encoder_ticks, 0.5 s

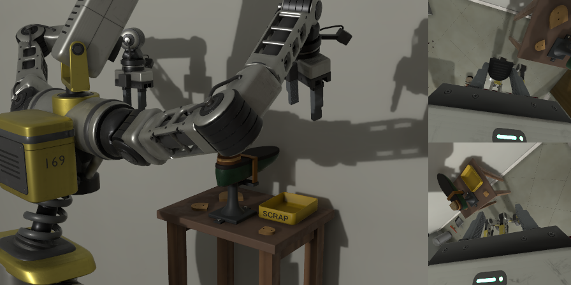R joints 41 107 -2 103 -58 102 -147, 308 -426 371, 34 19 -92, -23 -93 -27, 66. L joints 142 52 -121 115 -58 90 -119, 361 222 266, 0 0 -100, 12 -99 0, 46. Torso joints 322. Base. Camera -623 -1129 582, 67 70 -24, 72 -70 -1
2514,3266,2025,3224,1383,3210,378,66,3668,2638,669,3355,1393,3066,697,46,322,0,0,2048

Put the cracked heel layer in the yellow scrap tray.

2705,3094,1904,3270,1288,3202,427,66,3670,2637,670,3353,1394,3069,696,36,321,0,0,2048
